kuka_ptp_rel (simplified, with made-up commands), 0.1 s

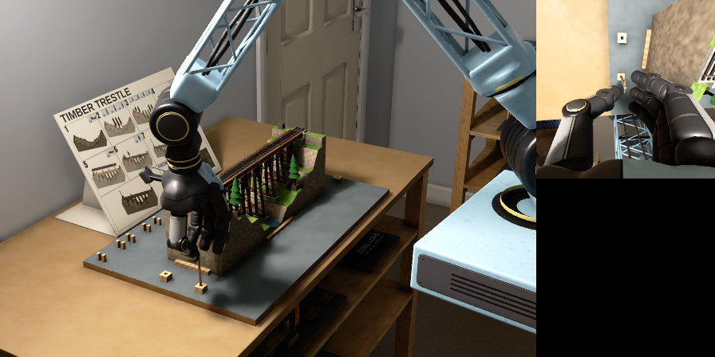R joints -37 35 -10 112 -5 37 116, 598 260 119, 2 -15 -99, 13 -98 16, 12, tips 0 -19 176, 30 17 178, 0 17 179, -30 17 178. Torso joints 582. Base. Camera -278 1166 834, 56 -72 -42, -79 -61 -1

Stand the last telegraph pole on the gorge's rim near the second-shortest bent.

PTP_REL {A1 1.03, A2 0.69, A3 0.68, A4 -0.97, A5 0.91, A6 1.33, A7 -0.82}
GRIP(12.4)
